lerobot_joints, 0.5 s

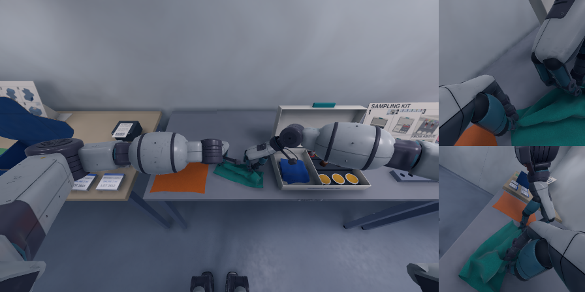R joints 79 61 -93 113 92 -42 -37, 525 -166 42, -1 0 -100, 16 99 -1, 0, tips 24 51 153, 36 65 155, 6 60 154. L joints 73 36 -91 120 24 -77 79, 562 -14 41, 0 0 -100, -98 20 0, 0, tips 17 -49 153, 29 -60 154, 7 -62 156. Torso joints 546. Base. Head 0 50. Camera 136 0 670, 64 0 -77, 0 -100 0
{"right_j1.pos": 78.7, "right_j2.pos": 60.8, "right_j3.pos": -92.9, "right_j4.pos": 113.4, "right_j5.pos": 92.1, "right_j6.pos": -41.8, "right_j7.pos": -37.0, "right_grip.pos": 0, "right_thumb_x.pos": 23.6, "right_thumb_y.pos": 50.9, "right_thumb_z.pos": 153.5, "right_index_x.pos": 35.8, "right_index_y.pos": 65.4, "right_index_z.pos": 155.0, "right_middle_x.pos": 5.7, "right_middle_y.pos": 60.3, "right_middle_z.pos": 154.2, "left_j1.pos": 73.4, "left_j2.pos": 36.1, "left_j3.pos": -91.1, "left_j4.pos": 119.6, "left_j5.pos": 24.3, "left_j6.pos": -76.9, "left_j7.pos": 78.9, "left_grip.pos": 0, "left_thumb_x.pos": 17.3, "left_thumb_y.pos": -49.3, "left_thumb_z.pos": 153.3, "left_index_x.pos": 29.4, "left_index_y.pos": -60.5, "left_index_z.pos": 154.1, "left_middle_x.pos": 7.3, "left_middle_y.pos": -62.3, "left_middle_z.pos": 155.6, "t1.pos": 545.6, "forward.pos": 0.0, "left.pos": 0.0, "turn_left.pos": 0.0, "pan.pos": 0.0, "tilt.pos": 50.0}

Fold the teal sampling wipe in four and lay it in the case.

{"right_j1.pos": 77.6, "right_j2.pos": 60.8, "right_j3.pos": -93.3, "right_j4.pos": 113.4, "right_j5.pos": 90.9, "right_j6.pos": -40.7, "right_j7.pos": -37.1, "right_grip.pos": 0, "right_thumb_x.pos": 24.7, "right_thumb_y.pos": 79.8, "right_thumb_z.pos": 140.8, "right_index_x.pos": 29.0, "right_index_y.pos": 46.5, "right_index_z.pos": 146.3, "right_middle_x.pos": 6.8, "right_middle_y.pos": 51.3, "right_middle_z.pos": 149.3, "left_j1.pos": 72.1, "left_j2.pos": 36.0, "left_j3.pos": -91.6, "left_j4.pos": 119.4, "left_j5.pos": 22.6, "left_j6.pos": -76.5, "left_j7.pos": 79.4, "left_grip.pos": 0, "left_thumb_x.pos": 25.5, "left_thumb_y.pos": -80.1, "left_thumb_z.pos": 140.7, "left_index_x.pos": 28.6, "left_index_y.pos": -41.3, "left_index_z.pos": 145.1, "left_middle_x.pos": 6.4, "left_middle_y.pos": -50.3, "left_middle_z.pos": 149.4, "t1.pos": 545.8, "forward.pos": 0.1, "left.pos": 0.1, "turn_left.pos": 0.0, "pan.pos": -0.1, "tilt.pos": 50.0}
